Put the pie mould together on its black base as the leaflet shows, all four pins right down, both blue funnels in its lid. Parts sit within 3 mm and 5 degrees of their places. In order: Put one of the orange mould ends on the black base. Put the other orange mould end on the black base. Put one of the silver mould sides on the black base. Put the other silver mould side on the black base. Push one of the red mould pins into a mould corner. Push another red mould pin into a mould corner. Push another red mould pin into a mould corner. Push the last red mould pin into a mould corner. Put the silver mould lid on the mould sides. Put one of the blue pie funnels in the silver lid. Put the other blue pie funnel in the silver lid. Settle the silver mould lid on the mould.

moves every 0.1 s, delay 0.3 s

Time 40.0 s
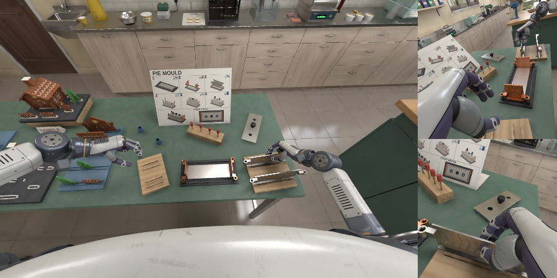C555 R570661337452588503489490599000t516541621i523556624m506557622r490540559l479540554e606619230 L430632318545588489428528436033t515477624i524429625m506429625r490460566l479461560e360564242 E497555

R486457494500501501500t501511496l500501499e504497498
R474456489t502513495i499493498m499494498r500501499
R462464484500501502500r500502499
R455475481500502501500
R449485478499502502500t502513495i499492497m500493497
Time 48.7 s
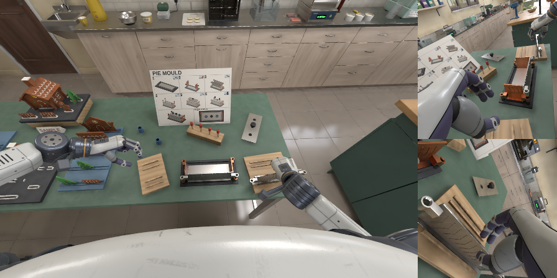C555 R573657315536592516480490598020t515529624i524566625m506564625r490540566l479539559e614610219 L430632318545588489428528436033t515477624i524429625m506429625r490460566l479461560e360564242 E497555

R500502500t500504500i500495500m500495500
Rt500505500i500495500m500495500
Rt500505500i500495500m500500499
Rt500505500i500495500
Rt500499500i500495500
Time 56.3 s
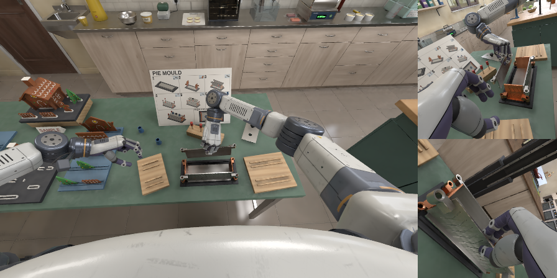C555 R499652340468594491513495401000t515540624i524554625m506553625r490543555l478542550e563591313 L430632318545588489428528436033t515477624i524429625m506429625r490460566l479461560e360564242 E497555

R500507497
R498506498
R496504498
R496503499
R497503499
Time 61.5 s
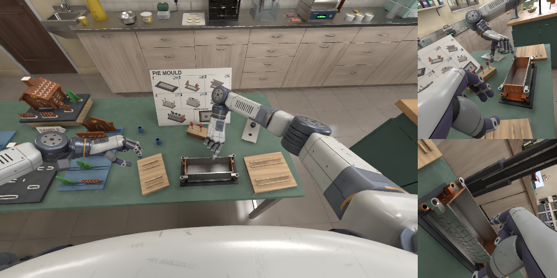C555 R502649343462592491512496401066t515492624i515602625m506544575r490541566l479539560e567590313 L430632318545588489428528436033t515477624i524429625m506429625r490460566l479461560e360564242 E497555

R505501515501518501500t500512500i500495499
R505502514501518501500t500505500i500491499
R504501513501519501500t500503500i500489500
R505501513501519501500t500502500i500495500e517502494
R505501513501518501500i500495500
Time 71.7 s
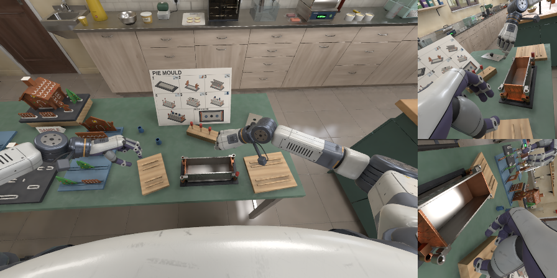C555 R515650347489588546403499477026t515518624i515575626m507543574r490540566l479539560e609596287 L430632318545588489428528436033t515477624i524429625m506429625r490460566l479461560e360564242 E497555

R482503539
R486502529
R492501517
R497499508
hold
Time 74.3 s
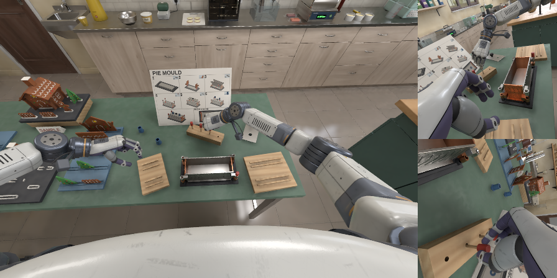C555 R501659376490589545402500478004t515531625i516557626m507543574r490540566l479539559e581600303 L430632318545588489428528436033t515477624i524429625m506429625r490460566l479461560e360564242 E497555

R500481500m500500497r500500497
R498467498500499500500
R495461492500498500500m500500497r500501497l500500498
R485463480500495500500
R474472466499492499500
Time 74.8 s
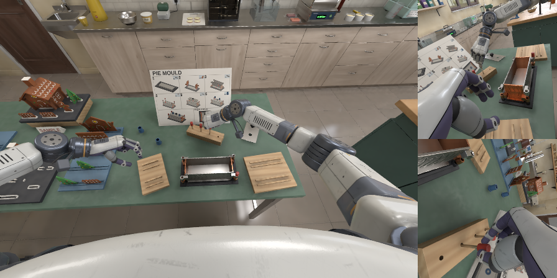C555 R501655376490589545402500478002t515532624i517557626m507544568r490540561l479540555e583599303 L430632318545588489428528436033t515477624i524429625m506429625r490460566l479461560e360564242 E497555

R466483457498489498500t501509498m500500497r500501498l500501498
R464491454499488498500
R463497453499487499500
R465499454498487499500m500501499r499501499l500501499e486502504
R467499457498488499500t501508498i500492498
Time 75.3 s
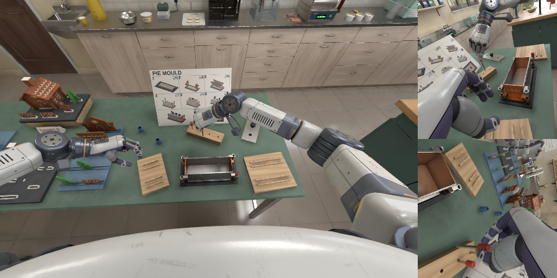C555 R492640364487589543405501468002t515533624i517557626m507544565r490541558l479540553e585594305 L430632318545588489428528436033t515477624i524429625m506429625r490460566l479461560e360564242 E497555

R470499461499490499500t502505499i500495499m500501501r500501500l500500501
R476500469500493499500t502504499m500500503r500500502l501499502
R483499478500496500500r500499503
R491500489499498500500t500504499m500499503l501499502
R497500496t499503499i500497499r500500502
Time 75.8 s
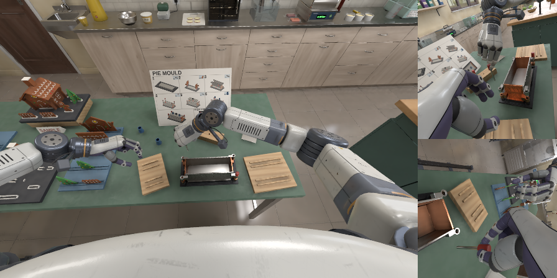C555 R475640342480590538414503449003t515533624i516557626m507545563r490542556l478542551e578596307 L430632318545588489428528436033t515477624i524429625m506429625r490460566l479461560e360564242 E497555

Rt499503499i500498499l500500501
Rt499502501i500499501m499500507r500499507l500499506
hold
Rt500502501
Rt500504500m500500502
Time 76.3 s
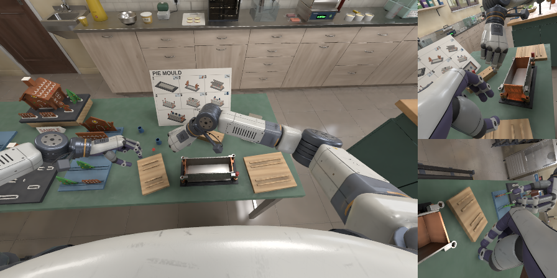C555 R470640336479591537416503446000t516538623i517551624m507544567r490542560l479540555e575597307 L430632318545588489428528436033t515477624i524429625m506429625r490460566l479461560e360564242 E497555

Rt500505500
Rt500505498i501495498m501500500r500500499l500500499
Rt500505498i501494498m500500497r500500497l500500497
hold
Rm500500497r500500497l501500497
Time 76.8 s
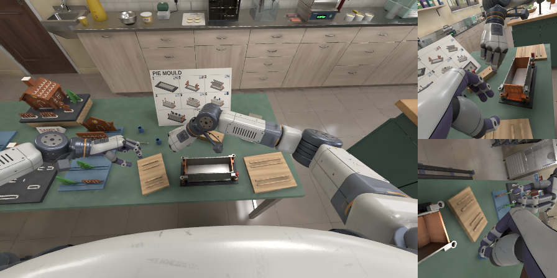C555 R470640336479591537416502446000t515539625i517552626m506543574r490540566l479539560e576597307 L430632318545588489428528436033t515477624i524429625m506429625r490460566l479461560e360564242 E497555

Rm500500497r500501498l501501498
Rr500501498
Ri501496499m500500498
Rr500500499l500500499
Rt501504499 Li500499500
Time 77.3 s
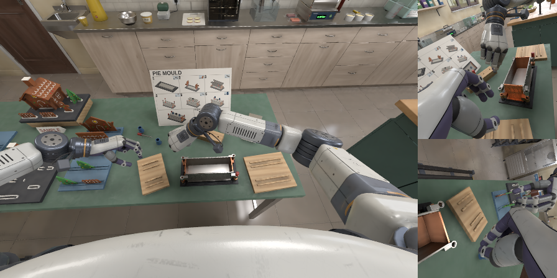C555 R470640336479591537416502446000t515540624i517551625m506544570r490541562l479540556e576597307 L430632318545588489428528436033t515477624i524429625m506429625r490460566l479461560e360564242 E497555

Rt500504499 Lt500506501i499492502m499507497
Lt500518502i496480502m498519482
Lt500528500i494472499m499526463
Rt500504498 Lt501528497i493475496m501518456
Lm501505473
Lm501501490
Lm500500496
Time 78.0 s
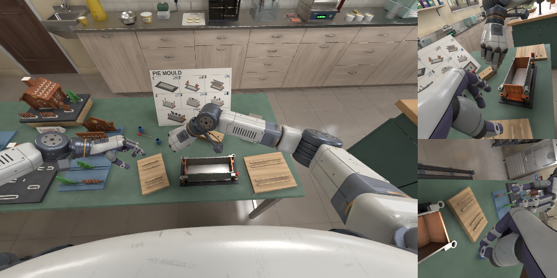C555 R470640336479591537416502446000t515540624i517551626m506544568r490541561l479540555e576597307 L430632318545588489428528436049t514494626i520409627m505450605r490460566l479461560e360564242 E497555

Rt500504499
Lm500500497
hold
R504500500i500497499 L499502504t500485502i500515502
R510499499499502500500 L497505509501500502500t500482502i500518502
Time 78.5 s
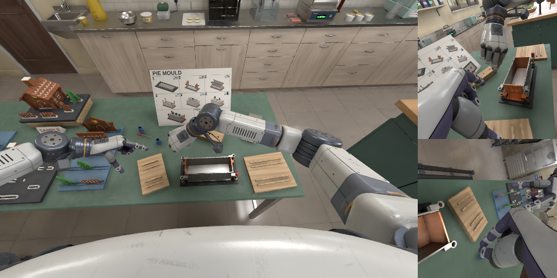C555 R470640336479591537416502446000t515539624i517550625m506544568r490541561l479540555e576597307 L430632318545588489428528436071t515512623i516395624m506456575r490460566l479461560e360564242 E497555

R509499499t500504499 Lt500484501i500515501
R504499499499501500500 L499501504501500501500t500489500i500511500
Lt500499500i500501500
L499500500t500493500i500507500m500500499r500500499l500500499
Lt500496500i500504500m500500499r499500500l501500500
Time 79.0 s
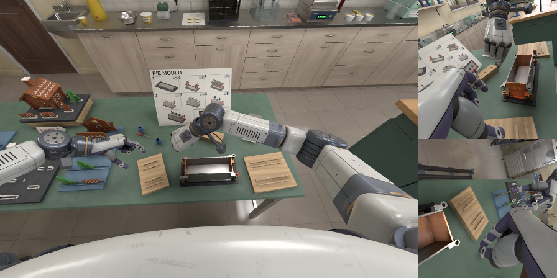C555 R472639335480591536415502447000t515539624i517550625m506544568r490541561l479540555e578597306 L429633320544589489428528437044t515494625i516413626m506457574r490460566l479461560e360566243 E497555

L500500500t500497500m500500501r500500501
Rt501503498 Lt500501500m500500501r500500501
R503500500i501498499 L500501502t500493499i500508499m500500499r500500499l500500499
R513499499498503500500 L496504510502500502500t500498500i500504500m500500499r500500499l499500500
R526498497495506499500t500504499 L493509520504500505500t500489499i500510499m500500498r500499498l500500498
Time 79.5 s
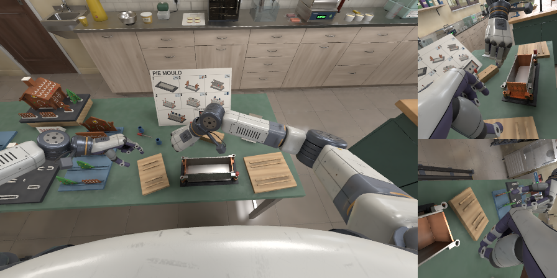C555 R473639335480591536415502447000t515539624i517550625m506544568r490541561l479540555e578597307 L429633320544589490428528437035t515488625i516420626m506457574r490460566l479461560e361566244 E497555

R539497496492510499500 L490515531506500509500t499501500i499496500m500500501r500500501l500500501
R548496496489513500500 L488519538508500511500t500502500r500500501
R550496497488515500500 L487520542509500513500l500500501
R549496496487515500500t500504499 L486520542511500515500
R546496496487515501500 L486520541511500516500t500501500i500499500
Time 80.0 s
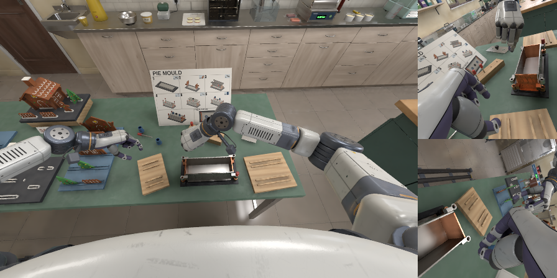C555 R485638334484594530410499456000t515537624i518548625m506544568r490541561l479540555e586596304 L426638330536593495426526438027t515482624i515425625m506457574r490460565l479461559e362569248 E497555

R544496496487515502500 L486519539512500516500e510508523
R543497497487516503500t500504498i500501500 L487518538512500515500e511508524
R543497497487516503500 L487519537512500515500e511507522
R542497497488516503500 L487520537511500516500e513510522
R541497497488515504500 L487520538511500516500e515511523
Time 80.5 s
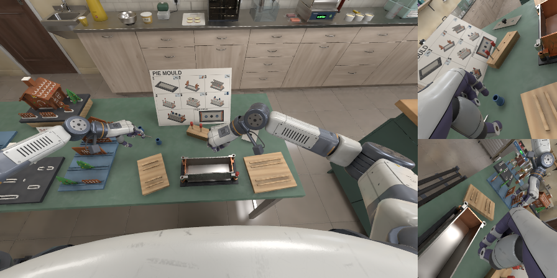C555 R508636331488598512402490483000t515537624i518548625m506544568r490541561l479540555e606593293 L418648351512598513420517443032t515486624i515421625m506457574r490460566l478461560e367577260 E497555

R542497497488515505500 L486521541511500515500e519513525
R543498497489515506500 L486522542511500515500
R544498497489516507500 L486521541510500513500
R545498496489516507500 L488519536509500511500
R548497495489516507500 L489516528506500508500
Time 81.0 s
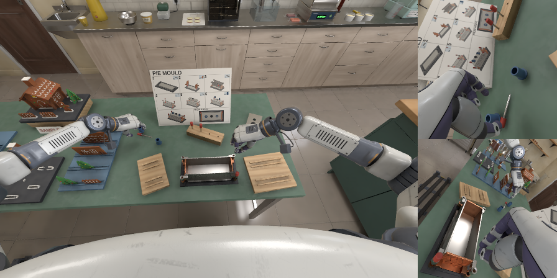C555 R530635329481598496403482513000t515537624i518548625m506544568r490541561l479540555e622587279 L410658372487594531417507445032t515486624i515421625m506457574r490460566l478461560e375582271 E497555

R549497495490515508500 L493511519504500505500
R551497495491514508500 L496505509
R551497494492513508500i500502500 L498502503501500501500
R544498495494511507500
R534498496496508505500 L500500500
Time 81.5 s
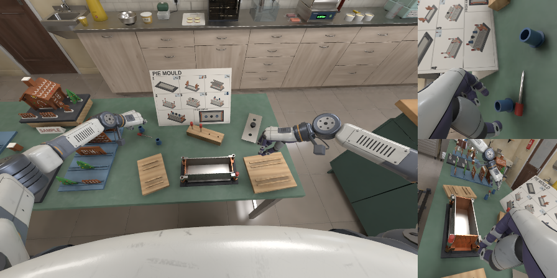C555 R553633327466593485413475543000t515537624i518548625m506544568r490541561l479540555e634577261 L405666387474587542416500446032t515486624i515421625m506457574r490460566l478461560e386589282 E497555

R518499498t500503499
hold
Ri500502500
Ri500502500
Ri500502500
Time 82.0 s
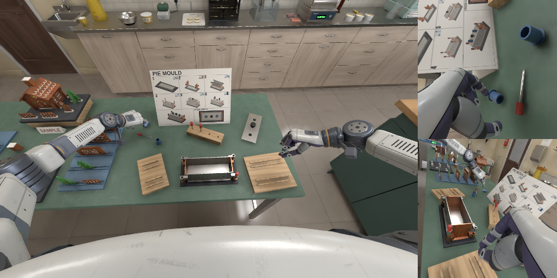C555 R570632325456588484422471556000t515537624i518548625m506544568r490541561l479540555e638566252 L404666387473587542416500446032t515486624i515421625m506457574r490460566l478461560e386590282 E497555

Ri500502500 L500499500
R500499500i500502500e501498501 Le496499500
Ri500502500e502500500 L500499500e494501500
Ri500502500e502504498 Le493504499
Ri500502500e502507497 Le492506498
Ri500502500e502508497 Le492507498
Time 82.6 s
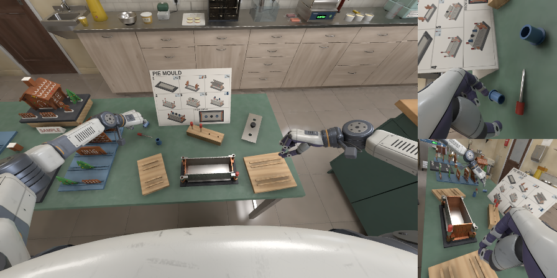C555 R569632325456588484422471556000t515537624i518548625m506544568r490541561l479540555e639566252 L404666387473587542416500446032t515486624i515421625m506457574r490460566l478461560e386590282 E497555

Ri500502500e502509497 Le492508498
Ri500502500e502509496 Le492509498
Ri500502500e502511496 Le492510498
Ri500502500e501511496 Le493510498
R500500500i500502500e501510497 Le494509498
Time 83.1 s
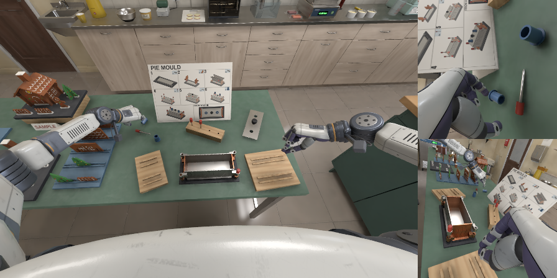C555 R569623325456588484422471556000t515537624i518548625m506544568r490541561l479540555e640561251 L404657387473587542416500446032t515486624i515421625m506457574r490460566l478461560e382584281 E497555

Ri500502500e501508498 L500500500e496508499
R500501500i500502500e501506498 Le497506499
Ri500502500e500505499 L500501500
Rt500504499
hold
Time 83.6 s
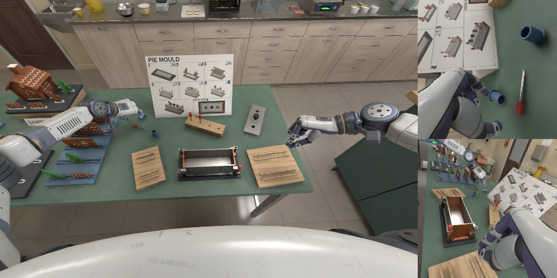C555 R569614325456588484422471556000t515537624i518548625m506544568r490541561l479540555e640556249 L404647387473587542416500446032t515486624i515421625m506457574r490460566l478461560e379579280 E497555

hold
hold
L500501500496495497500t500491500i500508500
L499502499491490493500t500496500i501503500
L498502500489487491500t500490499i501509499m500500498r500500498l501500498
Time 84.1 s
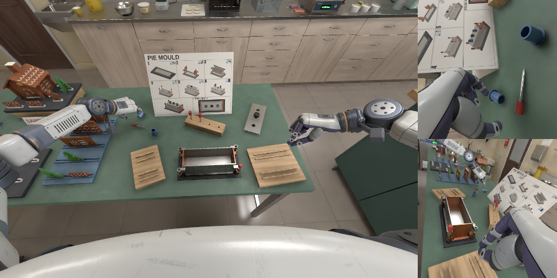C555 R569612325456588484422471556000t515537624i519548625m506544568r490541561l479540555e640555249 L404646387473587542416500446032t515486624i515421625m506457574r490460566l478461560e378578280 E497555

L498502500489487491500t500496500i500505500m500500499r500500501l501500500
L498502500489488491500m500500501r500500501
L498502499489488490500t500501500i500500501m500500501r500500501l500500501
L497501499490487489500t500493499i500507499m500500499r500500499l500500499
L497501500491487489500t500498500i500502500m500499500r500500499l499500500
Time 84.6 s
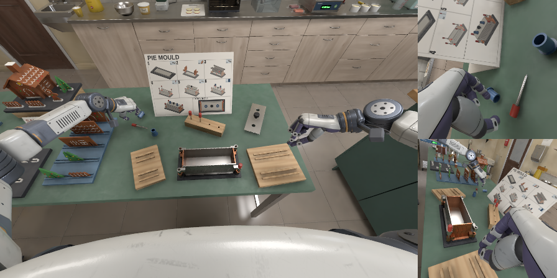C555 R569612325456588484422471556000t515537624i519548625m506544568r490541561l479540555e640555249 L404647386478595524427500432019t515477624i515429625m506457573r490460566l479461559e380578283 E497555

L498502499492487489500t500494499i500507498m500500499l500500499
Rt500503499 L498502499492488489500t500502500i500498500m500500501r500500501l500500501
L497502499492488488500
L497502499493487487500t500503501
L497503499494487487500
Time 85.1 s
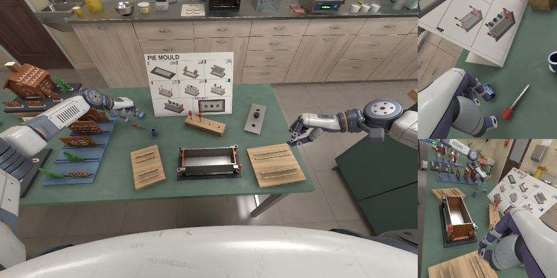C555 R569612325456588484422471556000t515537624i519548625m506544568r490541561l479540555e640555249 L403648385494600504444500417012t515472624i515435624m506457573r490460565l478461559e383578286 E497555

L496503498494488487500
L496503498494488487500
L496503498495488487500e501502499
L497504497496488487500
L497504497497488488500
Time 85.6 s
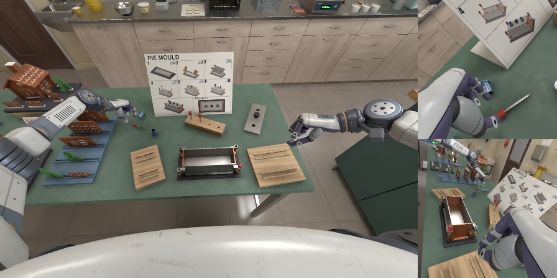C555 R569612325456588484422471556000t515537624i519548625m506544568r490541561l479540555e640555249 L403649384517598494463500407016t515475624i515431625m506457574r490460566l478461560e385581287 E497555

L498503497498492492500
hold
hold
Ri500502500
L500501500500500500500
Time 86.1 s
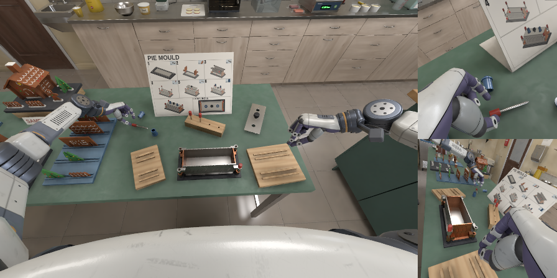C555 R570612325456588484422471556000t515537624i519548625m506544568r490541561l479540555e640555249 L402650383537593493480500402016t515475624i515431625m506457574r490460566l478461560e385583285 E497555

L499503500t500496499i500501500r500500499
L499507500500501499500t501490498i501507499m500500498r500500498l501500498
L500511499499502499500t500496500i500502500m499500500r500500499l500500499
L501515500t500491498i500508498m500500498r500500498l500500498
L500514500500501500500t499505501i499498501m500500501r500500501l500500501
L500512500i499497501
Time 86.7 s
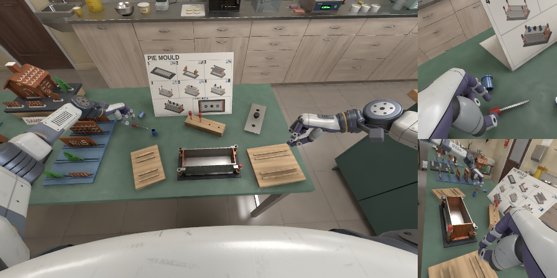C555 R570612325456588484422471556000t515537624i519548625m506544568r490541561l479540555e640555249 L402652383537592492479500402008t516469623i516435625m506457573r490460565l479461559e386584286 E497555

L500508500
hold
hold
Rt500504499
hold
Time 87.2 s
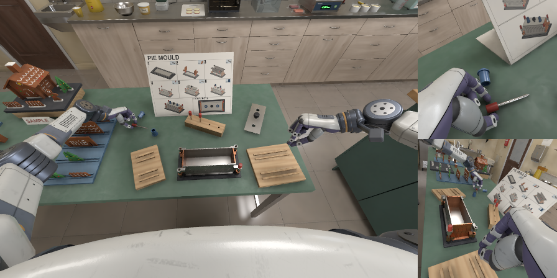C555 R569612325456588484422471556000t515537624i519548625m506544568r490541561l479540555e640555249 L402658382537592492478500402012t515473624i515433625m506457574r490460566l479461560e390587288 E497555

Lt500495500i500505500
hold
Lt500495500i500505500
Lt500496500i500505500
Lt500496500i501505500
Lt500496500i501506500
Lt500498499i500504499
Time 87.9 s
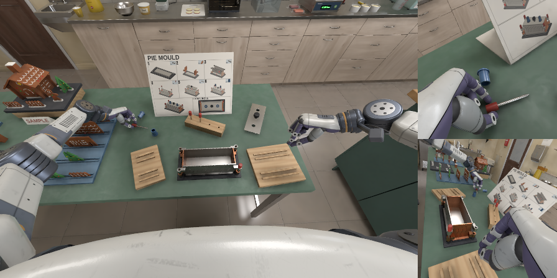C555 R570612325456588484422471556000t515537624i519548625m506544568r490541561l479540555e640555249 L402658382537592492478500402007t515469624i515438626m506457574r490460566l479461560e390587288 E497555

Lt501493497i501507497m500500498r500500498l500500498
Rt500503499 Lt501491497i501508497m500500497r500500497l501500497
Lt501490497i501508497m500500497r500500497
L500499500m500500497r500500497l501499497
L500491500m500500497r500500497
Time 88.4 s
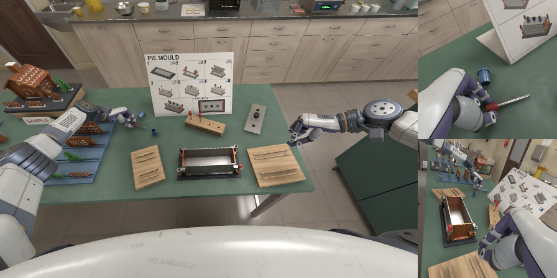C555 R569612325456588484422471556000t515537624i519548625m506544568r490541561l479540555e640555249 L402658383537592492478500402003t515467624i516441626m506457573r490460566l479461559e390587288 E497555

L500482500m500500497r500500497l500500498
L503470498500501502500m500500497r500500497l500500498
L509464494501502504500
L521465487502503509500t501491498m500500497r500499497l500499498e470472480
L532474479504505514500
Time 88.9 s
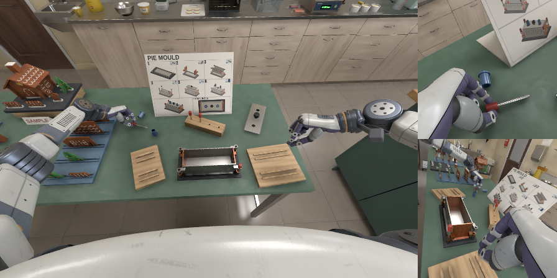C555 R569612325456588484422471556000t515537624i519548625m506544568r490541561l479540555e640555249 L402655382537592492478500402003t515466624i516441625m506456569r490460561l479460555e388585287 E497555

L537480476505507517500m500500497l500499498
L536485477505507517500
L534488479505507516500m500499498r499499499l500499499
L531490480505507516500
L530491481506507517500
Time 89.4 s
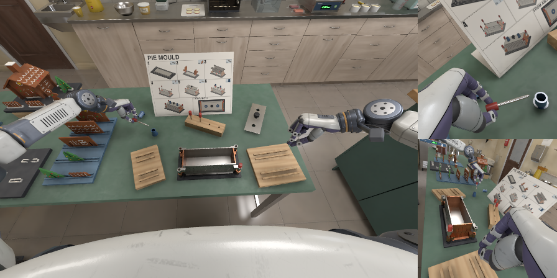C555 R570612325456588484422471556000t515537624i519548625m506544568r490541561l479540555e640555249 L411641377522597494473500404003t515466624i516441625m506456565r490459557l479459552e375573278 E497555

L529490481507506517500r500498499
L528491482507506517500
L527492482507507517500
L527493482508507516500
L527493482508507516500
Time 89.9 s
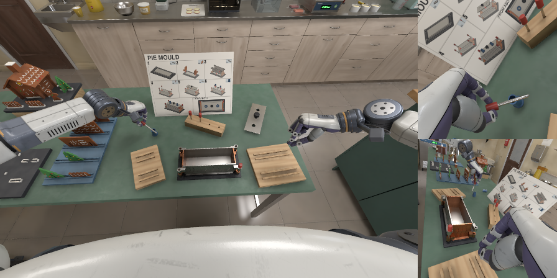C555 R570612325456588484422471556000t515537624i519548625m506544568r490541561l479540555e640555249 L426635366492600503462500408003t515466624i516441625m506455563r490458556l478458551e373568277 E497555

L527493482509506516500
L527493482509506516500e512504515
L528493481509506516500
L528492482509507515500
L529493480510507515500
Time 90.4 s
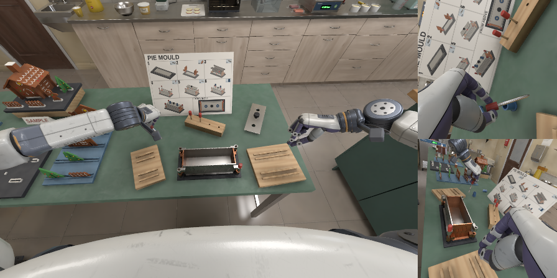C555 R570612325456588484422471556000t515537624i519548625m506544568r490541561l479540555e640555249 L439630357463591521451500413003t515466624i516441625m506455563r490457556l478458551e376571281 E497555

L528493479510506515500
L530493478511506515500
L531492478511506515500e531512523
Rt500504499 L533492477511506514500e535511524
L533491477510506513500
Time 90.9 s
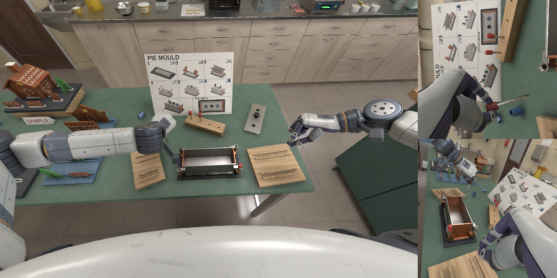C555 R570612325456588484422471556000t515537624i519548625m506544568r490541561l479540555e640555249 L453626348445573540441500419003t515466624i516441625m506455563r490457556l478458551e385575290 E497555

L528493480508505510500
Ri500501500 L520495485506503507500
L510497492
hold
hold
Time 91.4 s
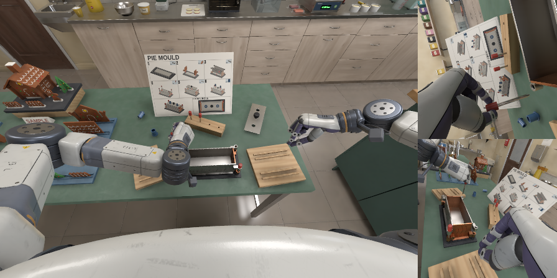C555 R569612325456588484422471556000t515537624i519549625m506544568r490541561l479540555e640555249 L468621337436551558433500426003t515466624i516441625m506455563r490457556l478458551e401581300 E497555

hold
Rt500503499
L501501500501500500500
L502504500503500500500
L502506500504500500500
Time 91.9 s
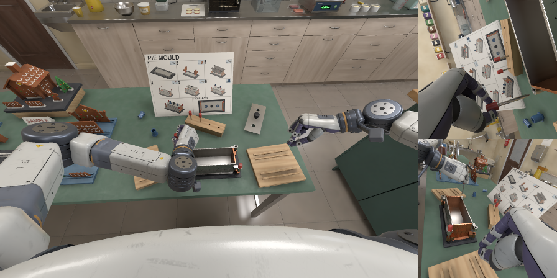C555 R570612325456588484422471556000t515537624i519548625m506544568r490541561l479540555e640555249 L471620335435547560432500426003t515466624i516441625m506455563r490457556l478458551e405583302 E497555

L501507500
L500508500
L500511500
L500514500
Ri500502500 L500516500e502504499
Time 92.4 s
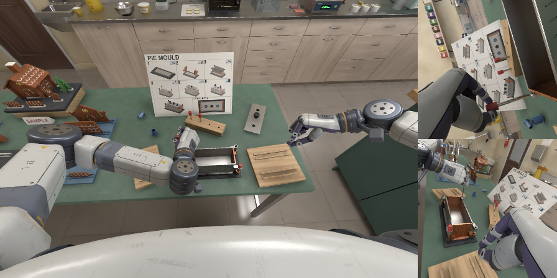C555 R569612325456588484422471556000t515537624i519548625m506544568r490541561l479540555e640555249 L471622335435545561432503426003t515466624i516441625m506455563r490457556l478458551e406584301 E497555

L500518500
L500520500
L500520500
L500519500
L500516500
